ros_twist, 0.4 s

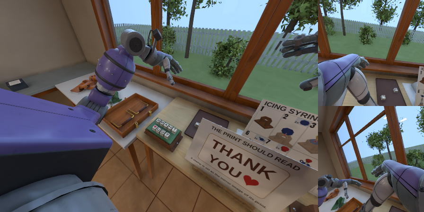R 427 -34 492, -11 85 -52, 89 32 33, 96, tips 15 -12 123, 21 106 124, 4 106 125, -13 107 122. L 499 259 351, 18 -63 -76, -96 -29 1, 96, tips 16 22 117, 21 -116 118, 4 -117 119, -12 -118 115. Base. Camera 98 52 560, 60 46 -65, 61 -79 0

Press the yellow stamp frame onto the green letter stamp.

right_twist: {linear: {x: 0.000, y: 0.000, z: 0.000}, angular: {x: 0.00, y: 0.00, z: 0.00}}
right_gripper: {position: 0.096}
right_thumb: {thumb_x: 0.000, thumb_y: 0.000, thumb_z: 0.000}
right_index: {index_x: 0.000, index_y: 0.000, index_z: 0.000}
right_middle: {middle_x: 0.000, middle_y: 0.000, middle_z: 0.000}
right_ring: {ring_x: 0.000, ring_y: 0.000, ring_z: 0.000}
left_twist: {linear: {x: 0.093, y: -0.081, z: 0.108}, angular: {x: -0.29, y: 0.17, z: 0.33}}
left_gripper: {position: 0.096}
left_thumb: {thumb_x: 0.000, thumb_y: 0.000, thumb_z: 0.000}
left_index: {index_x: 0.000, index_y: 0.000, index_z: 0.000}
left_middle: {middle_x: 0.000, middle_y: 0.000, middle_z: 0.000}
left_ring: {ring_x: 0.000, ring_y: 0.000, ring_z: 0.000}
cmd_vel: {linear: {x: 0.000, y: 0.000}, angular: {z: 0.000}}
